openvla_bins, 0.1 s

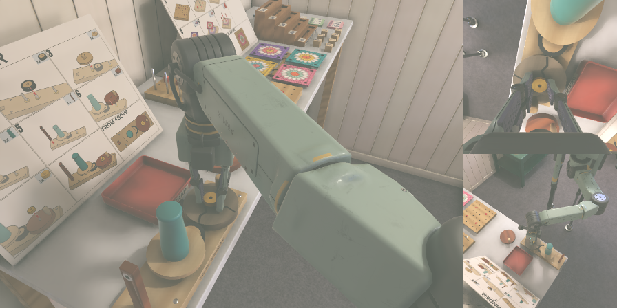R -37 72 574, -1 77 64, -99 -10 10, 25. Camera 485, 1 -77 -64

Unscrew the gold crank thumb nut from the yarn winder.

128 128 128 128 126 126 35
